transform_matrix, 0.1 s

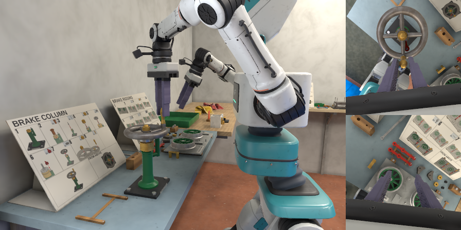R 389 -271 1059, 42 -4 -91, 30 -94 18, 60. L 396 112 1083, 0 0 -100, 68 -73 0, 27. Camera 226 901 1219, 17 -97 -18, -99 -17 -1
right matrix: 0.856 0.299 0.422 0.389 0.345 -0.938 -0.037 -0.271 0.384 0.178 -0.906 1.059; gripper: 0.060
left matrix: 0.731 0.682 -0.002 0.396 0.682 -0.731 -0.004 0.112 -0.005 0.002 -1.000 1.083; gripper: 0.027

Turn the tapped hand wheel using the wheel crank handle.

right matrix: 0.856 0.299 0.422 0.389 0.346 -0.938 -0.037 -0.271 0.385 0.178 -0.906 1.059
left matrix: 0.317 0.948 0.000 0.396 0.948 -0.317 -0.005 0.112 -0.005 0.002 -1.000 1.082
